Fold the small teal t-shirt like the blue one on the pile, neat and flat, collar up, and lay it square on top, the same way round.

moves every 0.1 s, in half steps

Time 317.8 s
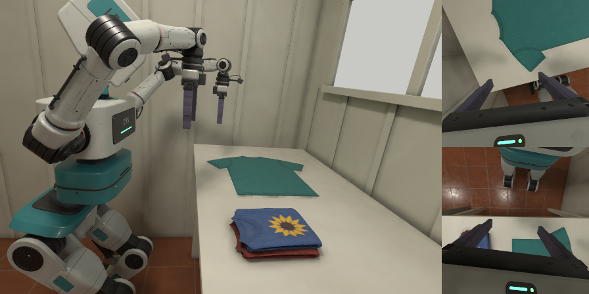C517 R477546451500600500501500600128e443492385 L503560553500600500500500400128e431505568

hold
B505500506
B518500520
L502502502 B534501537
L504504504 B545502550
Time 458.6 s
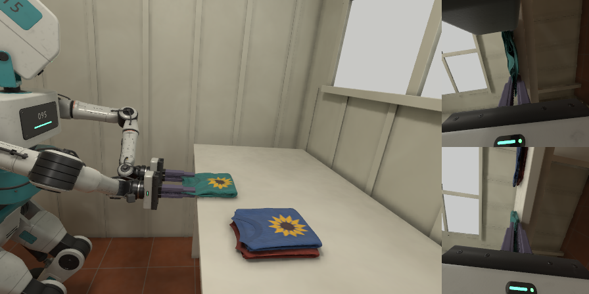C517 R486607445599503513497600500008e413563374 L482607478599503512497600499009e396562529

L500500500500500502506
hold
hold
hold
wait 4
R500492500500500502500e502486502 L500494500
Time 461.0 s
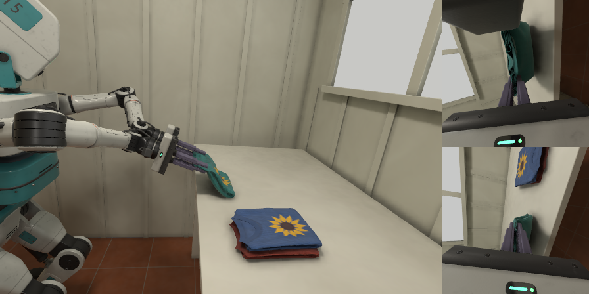C517 R496582446593534512466594495008e411537369 L491582480593535513466594496009e393538534

R524462504498500516500 L524462502498500516500
R526462502498500516500 L526462502498500516500e496466488
R526464502498500516500 L526462504498500514500
R526464504498500514500 L528464504498500514500
R528466504498500514500 L528466504498500514500
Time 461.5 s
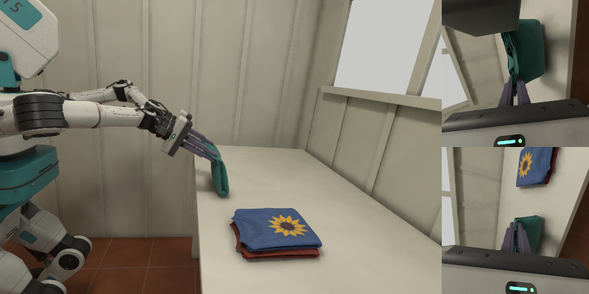C517 R503572447587548511452588493008e410530373 L498572481587548512452588494009e393531531

R526466502498500514500 L526466504498500514500
R522466502500500514500 L522468502498502514500
R518468502500500514500e498482528 L518468502500500512500
R516470502498500512500 L516468500500500510500
R512470502498500510500 L512470502498500510500
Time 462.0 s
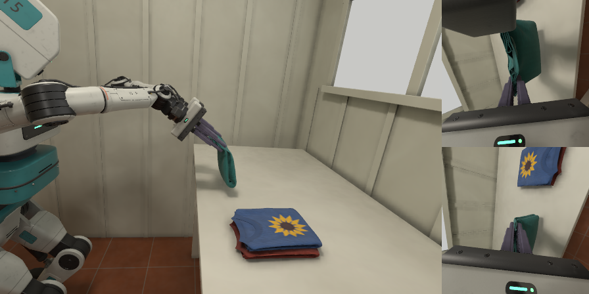C517 R509563448580559510441581492007e410526381 L504563481580559511442581493009e394528523

R510474500498500508500 L510472502498500508500
R510474502498500508500 L508474502500500508500
R508476500500500506500 L508476502500500508500
R506478500500500506500 L508478502500500506500
R504482500498500506500 L506482500500500504500
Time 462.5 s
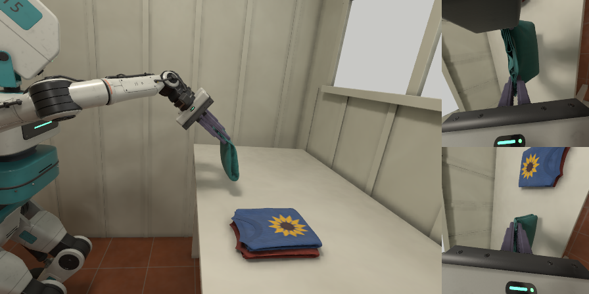C517 R511557448576564510436577492007e409524387 L507557482576565510436576492009e395526516

R504486500 L502486500500498504500
R502492500500500502500 L502490500
L500496500500500502500
hold
hold
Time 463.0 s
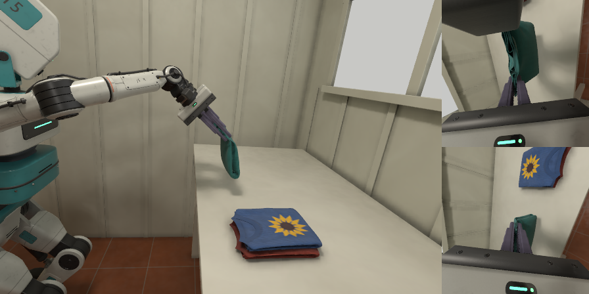C517 R511554448574567510434575491007e409524390 L507554482574567510434574492009e395526513

hold
hold
hold
hold
hold
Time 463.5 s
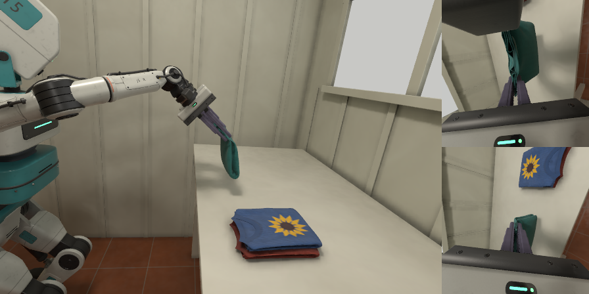C517 R511554448574567510434575491007e409524390 L507554482574567510434575492009e395526513

hold
hold
hold
hold
hold
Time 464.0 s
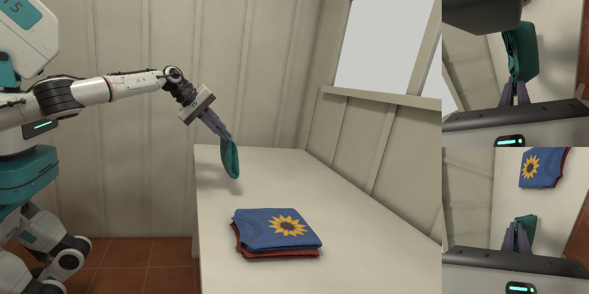C517 R511554448574567510434575491007e409524389 L507554482574567510434575492009e395526513

hold
hold
hold
hold
hold
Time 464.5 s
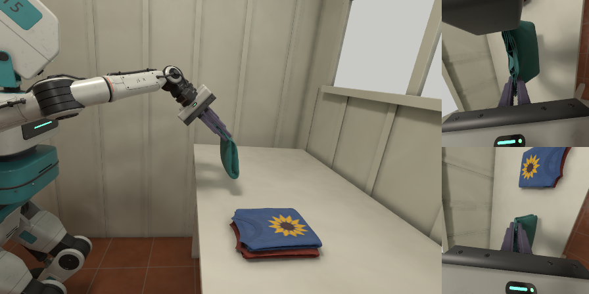C517 R511554448574567510434575491007e409524389 L507554482574567510434575492009e395526513

hold
hold
hold
hold
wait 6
B501500500
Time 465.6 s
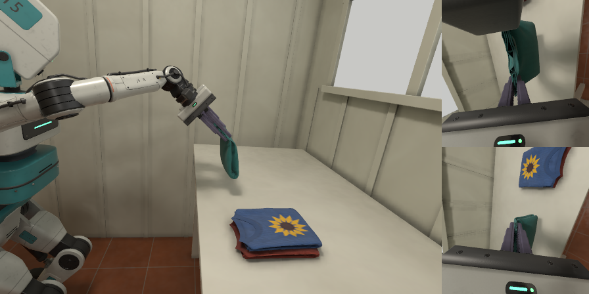C517 R511554448574567510434575491007e409524389 L507554482574567510434575492009e395526513

B506500495
B516500485
B529499474
L504504496 B541499464
R504502496 B550498456
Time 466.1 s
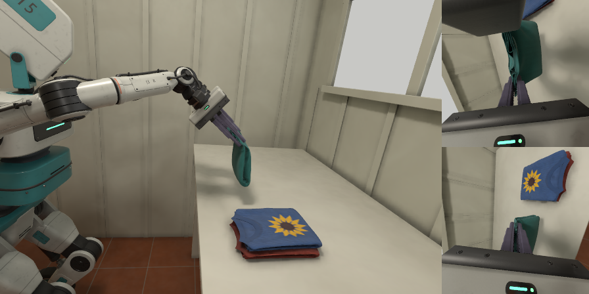C517 R525554432575566503434575497007e416524384 L524554466574567503433575498009e411526509

R502500496500502502500 B557498450
B562497446
R500502500 B564497443
L502500498 B563496444
B559497447
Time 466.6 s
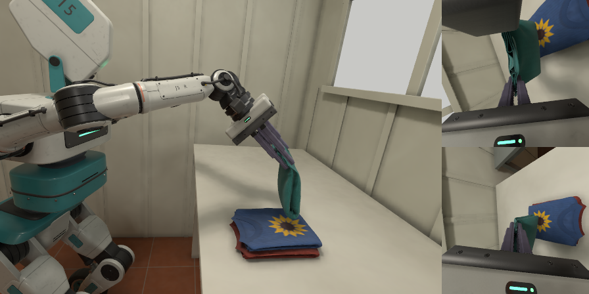C517 R550554394573567488434574510007e435524366 L555555427574567490434574510009e455526488

B553497452
L498498502 B545498459
R498498502 B535499468
B523499479
R498496504 L498496504 B511500490
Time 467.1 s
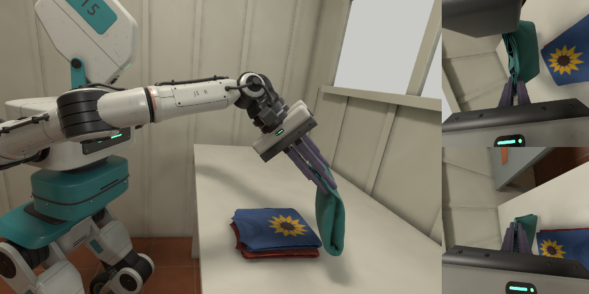C517 R563555363571567478436574519007e446524352 L573555395571567480436574520009e482526469

R498496504 L498496504
hold
hold
hold
hold
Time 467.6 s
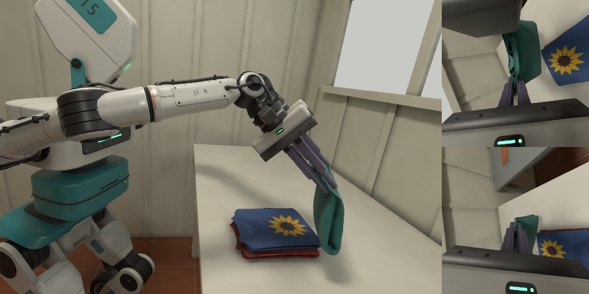C517 R563554362571567478436574519007e446524352 L573554395572567479436575520009e483526470

hold
hold
hold
hold
hold
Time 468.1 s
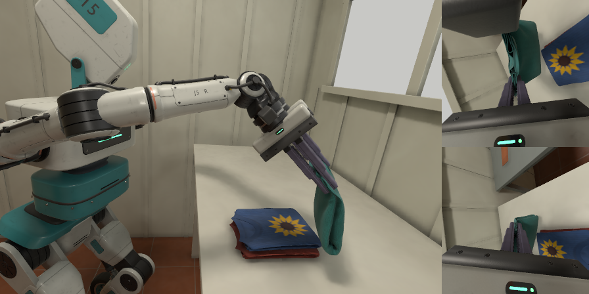C517 R563554362571567478436574519007e446524352 L573554395571567479436575520009e483526469

hold
hold
hold
hold
hold
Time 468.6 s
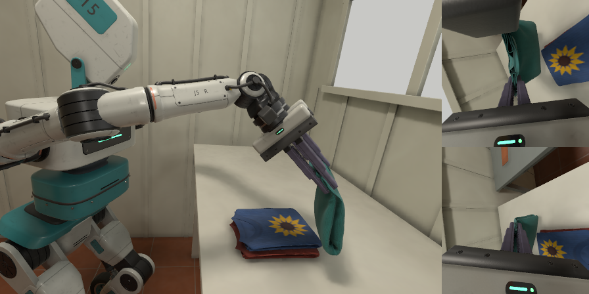C517 R563554362571567478436574519007e446524352 L573554395571567479436575520009e483526469

hold
hold
hold
hold
hold
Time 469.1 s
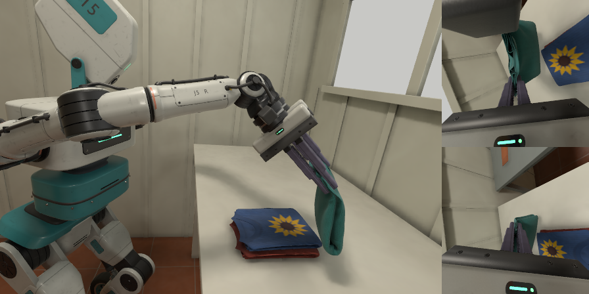C517 R563554362571567478436574519007e446524352 L573554395571567479436575520009e483526469

hold
hold
hold
hold
hold
hold
